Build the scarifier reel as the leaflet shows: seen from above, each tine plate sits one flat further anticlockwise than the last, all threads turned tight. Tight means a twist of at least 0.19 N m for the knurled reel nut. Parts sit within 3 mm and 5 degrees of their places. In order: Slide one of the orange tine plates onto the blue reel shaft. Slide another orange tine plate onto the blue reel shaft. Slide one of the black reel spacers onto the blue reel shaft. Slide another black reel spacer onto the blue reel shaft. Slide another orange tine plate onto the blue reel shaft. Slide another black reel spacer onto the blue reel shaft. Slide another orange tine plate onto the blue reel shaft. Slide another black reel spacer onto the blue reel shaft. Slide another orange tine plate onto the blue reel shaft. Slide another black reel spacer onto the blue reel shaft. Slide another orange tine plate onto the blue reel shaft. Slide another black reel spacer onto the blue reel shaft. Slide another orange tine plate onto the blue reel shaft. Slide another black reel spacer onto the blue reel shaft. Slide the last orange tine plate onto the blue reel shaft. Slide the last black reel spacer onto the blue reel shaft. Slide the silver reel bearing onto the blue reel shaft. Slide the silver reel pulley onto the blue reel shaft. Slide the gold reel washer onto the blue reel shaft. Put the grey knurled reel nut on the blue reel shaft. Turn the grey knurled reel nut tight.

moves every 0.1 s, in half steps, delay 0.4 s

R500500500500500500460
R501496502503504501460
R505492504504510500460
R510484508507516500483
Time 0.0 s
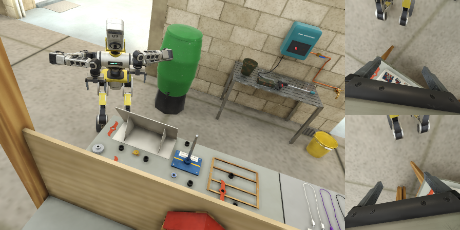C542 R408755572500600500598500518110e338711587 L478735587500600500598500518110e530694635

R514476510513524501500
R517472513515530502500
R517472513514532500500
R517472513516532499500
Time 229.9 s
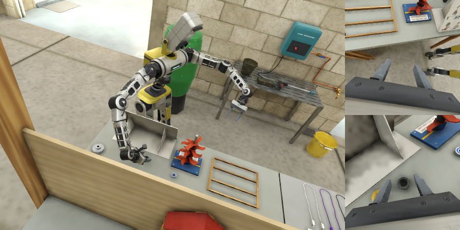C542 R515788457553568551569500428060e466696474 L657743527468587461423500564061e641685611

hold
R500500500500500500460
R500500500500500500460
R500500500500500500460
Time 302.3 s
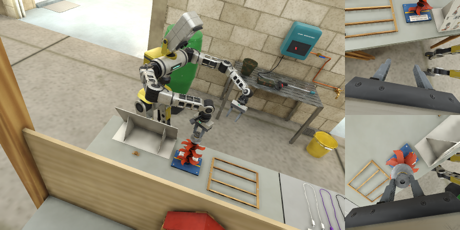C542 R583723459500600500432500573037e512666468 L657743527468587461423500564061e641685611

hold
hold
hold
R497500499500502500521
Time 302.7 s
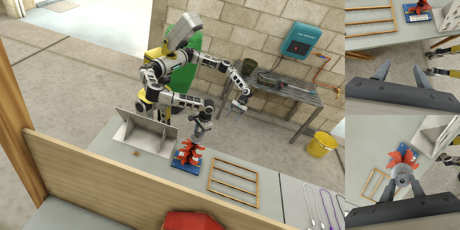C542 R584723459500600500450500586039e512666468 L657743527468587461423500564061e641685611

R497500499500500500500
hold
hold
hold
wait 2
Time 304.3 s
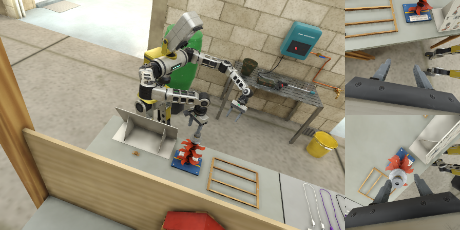C542 R573714461501600500438501578060e501663467 L657743527468587461423500564061e641685611

R454496505501480502500
R472496504500488500500
R485500502
hold
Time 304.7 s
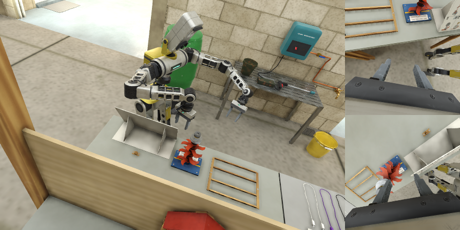C542 R555713463501600500420501561060e483666468 L657743527468587461423500564061e641685611

R500500500501500502500
hold
hold
hold
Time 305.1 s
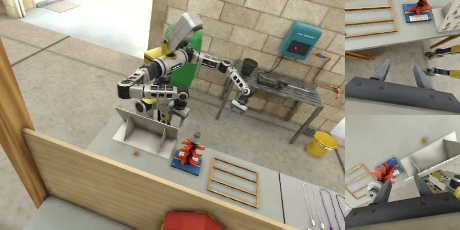C542 R547712464501600500415501552060e476668470 L657743527468587461423500564061e641685611

hold
hold
hold
hold
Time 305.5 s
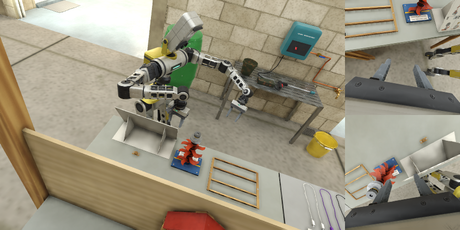C542 R547712464500600500415500552060e476668470 L657743527468587461423500564061e641685611

hold
hold
hold
hold
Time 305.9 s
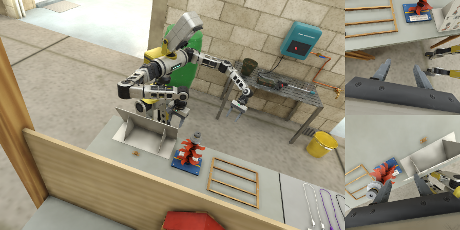C542 R547712464500600500415500552060e476668470 L657743527468587461423500564061e641685611

hold
hold
hold
hold
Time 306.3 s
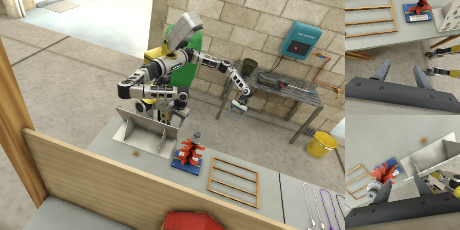C542 R547712464500600500415500552060e476668470 L657743527468587461423500564061e641685611

done
